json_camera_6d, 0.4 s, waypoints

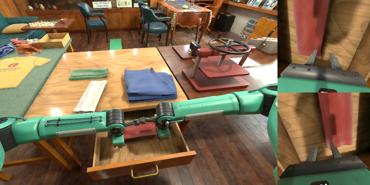R 105 222 670, -1 67 74, -15 -74 66, 46. L -95 247 650, -2 66 75, 15 74 -65, 46. Base. Head -8 42. Camera 1309, 0 -74 -67
{"right": {"position": [0.105, 0.222, 0.670], "rotation": [-0.989, 0.104, -0.109, -0.150, -0.736, 0.660], "gripper": 0.046}, "left": {"position": [-0.095, 0.247, 0.650], "rotation": [0.989, -0.099, 0.112, 0.148, 0.742, -0.654], "gripper": 0.046}, "base": [0.000, 0.000, 0.000], "head": [-0.140, 0.734]}

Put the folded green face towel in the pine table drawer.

{"right": {"position": [0.105, 0.200, 0.643], "rotation": [-0.988, 0.103, -0.111, -0.151, -0.702, 0.696], "gripper": 0.046}, "left": {"position": [-0.098, 0.225, 0.623], "rotation": [0.989, -0.101, 0.111, 0.150, 0.707, -0.692], "gripper": 0.046}, "base": [0.000, 0.000, 0.000], "head": [-0.140, 0.734]}
